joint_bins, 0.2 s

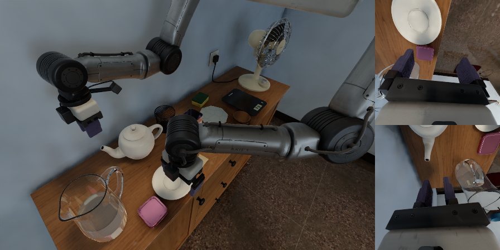R joints 21 8 -7 88 11 -107 2, 521 -255 1048, 0 0 -100, -7 100 0, 27. L joints 21 6 -50 84 19 -93 49, 420 11 962, 0 0 -100, -1 100 0, 94. Torso joints 630. Base. Camera 605 175 1418, -55 -45 -70, -67 74 4

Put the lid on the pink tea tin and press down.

128 128 128 128 128 128 128 73 128 128 128 128 128 128 128 255 128 162 128 128
